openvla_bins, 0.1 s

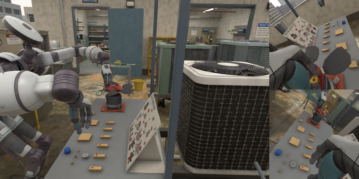R -229 163 753, -2 95 31, 20 -30 93, 28, tips 21 34 153, 34 82 155, 9 82 154. L -241 -47 1485, -1 95 30, -47 -27 84, 16, tips 21 -39 153, 34 -76 154, 9 -74 155. Base. Camera 637, 2 -95 -31

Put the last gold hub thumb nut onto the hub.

128 128 128 128 128 128 59 128 128 128 128 128 128 128 128 128 128 128 127 128 157 138 2 128 128 128 128 128 128 128 128 128 128 128 128
